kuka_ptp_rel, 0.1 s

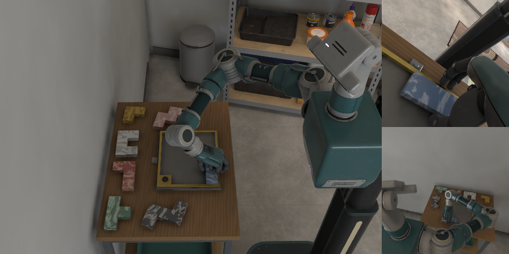R joints 68 45 -89 103 103 -99 -120, 365 -145 33, -1 0 -100, -100 0 1, 48, tips 15 15 124, 24 78 125, 7 79 125, -10 40 65, -22 39 58. Torso joints 729. Base. Camera 438 767 1241, 0 -68 -74, -100 1 -1

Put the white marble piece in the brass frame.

PTP_REL {A1 0.21, A2 0.03, A3 0.15, A4 0.07, A5 0.24, A6 -0.24, A7 0.10}
GRIP(48.1)
SET_little({little_x -0.1, little_y -0.1, little_z 2.1})
